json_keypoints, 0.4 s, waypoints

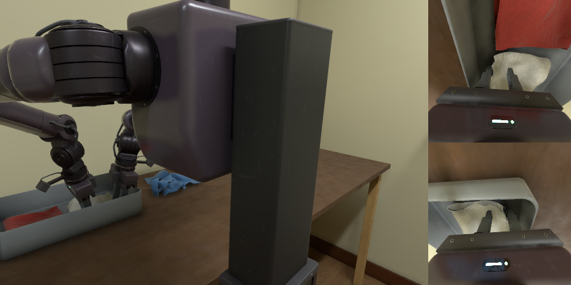R 485 1 839, 11 20 -97, -99 4 -10, 34. L 490 100 840, 9 -21 -97, 99 -4 10, 34. Base. Camera -341 394 1271, 68 -69 -25, -71 -70 2
{"right": {"points": [472.3, -23.7, 956.0, 511.9, -0.3, 842.0, 458.7, 1.7, 836.5]}, "left": {"points": [479.1, 125.1, 957.2, 517.0, 99.0, 843.1, 463.3, 101.1, 837.6]}, "base": [0.0, 0.0, 0.000]}

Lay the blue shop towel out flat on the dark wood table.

{"right": {"points": [467.9, -24.0, 977.6, 506.9, -0.8, 863.3, 453.6, 1.3, 858.1]}, "left": {"points": [474.6, 126.2, 977.3, 511.6, 100.2, 862.9, 457.9, 102.3, 857.8]}, "base": [-0.2, -0.7, 0.000]}
